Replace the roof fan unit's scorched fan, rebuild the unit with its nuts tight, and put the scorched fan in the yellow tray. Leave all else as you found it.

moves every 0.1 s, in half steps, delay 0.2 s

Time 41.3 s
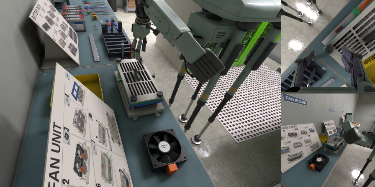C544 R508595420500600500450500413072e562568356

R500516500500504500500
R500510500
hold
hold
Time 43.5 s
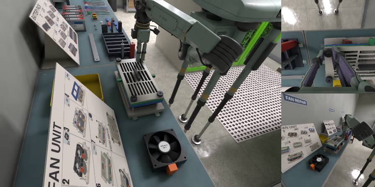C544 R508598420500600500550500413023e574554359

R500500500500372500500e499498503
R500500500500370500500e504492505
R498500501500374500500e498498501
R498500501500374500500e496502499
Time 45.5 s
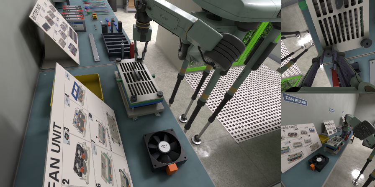C544 R509598420500600500404500473023e575552361

R496500499500484500500
hold
hold
R500500500
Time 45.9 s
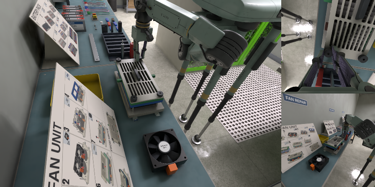C544 R509598420500600500413500451023e576551361

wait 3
R497500499500550500510
R497500499501600502509e457564472
R497500499501626502500
R499500498500628500500e458558480
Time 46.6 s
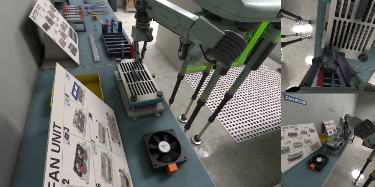C544 R509598420500600500404501471025e572557358

R500500500498626501500e479524494
R500500500498624501500e498498501
R500500500498626501500e503492503
R500500500500628500500e503496501
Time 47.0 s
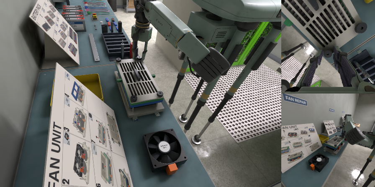C544 R508598420500600500417500556032e567564356

R500500500500628500500e500500500
R500500500500628500500e497504499
R500500500500628500500e496504499
R500500500500626500500e496504499
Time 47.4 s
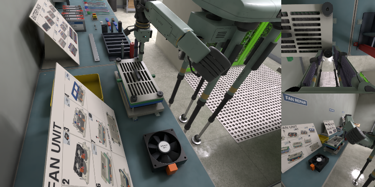C544 R508598419500600500492500600032e567564356

R500500500500628500500e497502499
R500502500500628500500e500500500
R500502500500628500500e505494503
R500500500500628500500e505492503
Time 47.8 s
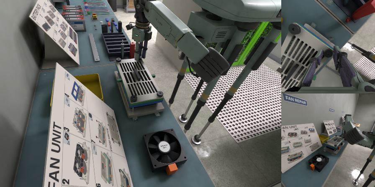C544 R508598419500600500572500569032e566565356

R500498500500628500500e503496501
R500500500500626500500e500500500
R500500500500628500500e499502498
R500500500500628500500e497506497
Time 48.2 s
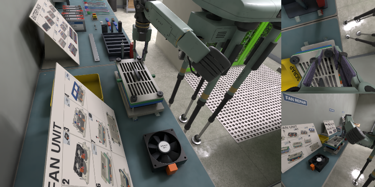C544 R508598419500600500599500487032e567564356

R500500500500628500500e496504499
R500500500500626500500e497504499
R500500500500628500500e504496501
R500500500500626500500e504496501
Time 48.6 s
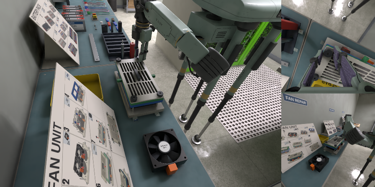C544 R508598419500600500561500421032e566565356

R500500500500626500500e486518496
R500500500500620500500e484522495
R498502501500578500500
R500500500500530500500
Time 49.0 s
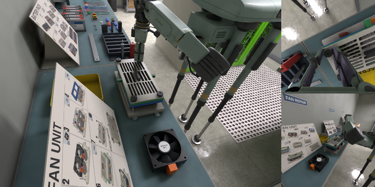C544 R508598420500600500466500406032e564567355

hold
R500500500500500500500
R501500502500492500487
R501500502500450500500e526462508
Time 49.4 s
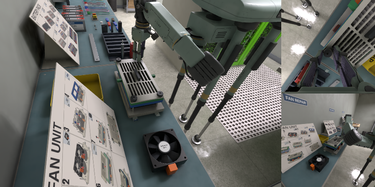C544 R508598419500600500445500416032e564568355

R501500502500404500500
R500498500500378500500e557418527
R498498501500372500500e541442522
R498498501500376500500e516476511
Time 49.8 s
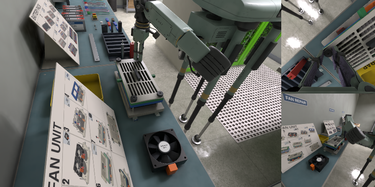C544 R508598420500600500486500401024e571557358

R498498501500372500500e500500500
R498498501500374500500e497502499
R498498501500376500500e499502498
R499498503501372502500e503498501
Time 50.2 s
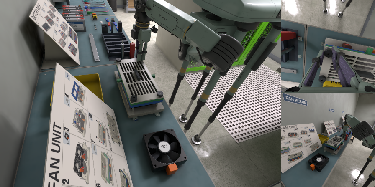C544 R508598420500600500560500420024e573554360

R499498503501372502500e505494503
R499498503500372500500e497502499
R499498503500374500500e497504497
R499498503501374502500e500502500
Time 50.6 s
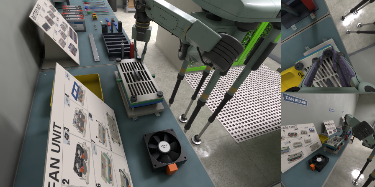C544 R508598419500600500600500507024e574554360

R499498503501376502500e504496501
R497498503501372502500e499502498
R497498503501374502500e497504497
R497498503501374502500e497504499
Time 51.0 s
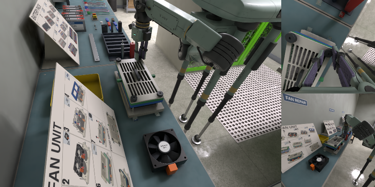C544 R509598419501600500557500582024e574554360

R497498503501374502500e500500500
R497498503501372502500e500500500
R497498503501370502500e497504499
R494498502501372502500e496504499
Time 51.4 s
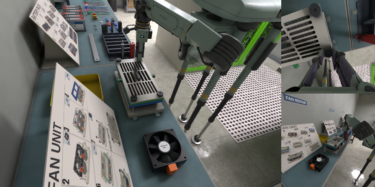C544 R509598419501600500473500596024e574554360

R494498502501372502500e498502501
R494498502501376502500e501496502
R494498502501372502500e509486508
R496498501498374501500e509482508
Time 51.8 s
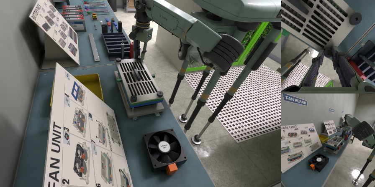C544 R509598420501600500413500549024e574554360

R496498501498382501500e501494502
R496498499501424502500e495506497
R496498499501470502500
hold
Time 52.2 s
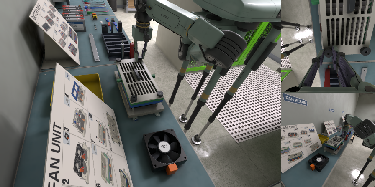C544 R509598420501600500410500456024e575552361

hold
R500500500500500500500
hold
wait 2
R498500501501552502510
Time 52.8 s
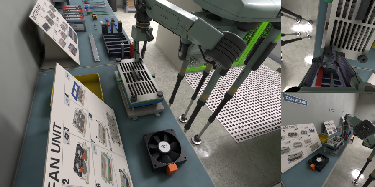C544 R509598420500600500413500450023e575552360

R496498499501602502508
R496498499500624500500
R498500501500624500500e460548486
R501502502498628501500e485518494
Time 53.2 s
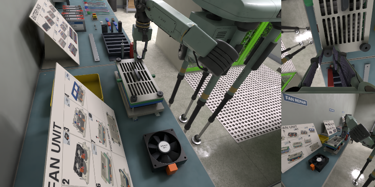C544 R508598420500600500400500504032e568562357

R502500499498628501500e501496502
R502500499498626501500e504496501
R500500500500628500500e501498502
R500500500500628500500e500500500
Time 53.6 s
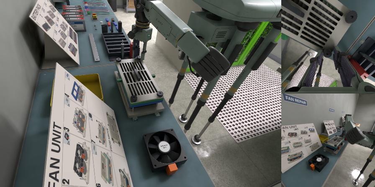C544 R508598420500600500440500580032e566564356

R500500500500626500500e500500500
R500500500500626500500e498500501
R500500500500628500500e496504499
R500500500500626500500e496504499
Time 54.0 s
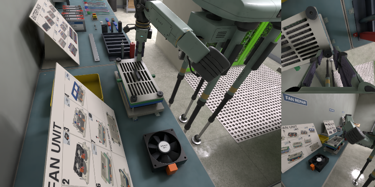C544 R508598420500600500526500597032e566564356

R500500500500626500500e503496501
R500500500500624500500e504494501
R500500500500628500500e503496501
R500500500500626500500e500500500
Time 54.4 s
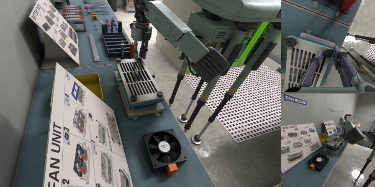C544 R508598420500600500591500541032e566564356

R500500500500628500500e500500500
R500500500500626500500e500500500
R500500500500628500500e498500501
R500500500500628500500e497504499
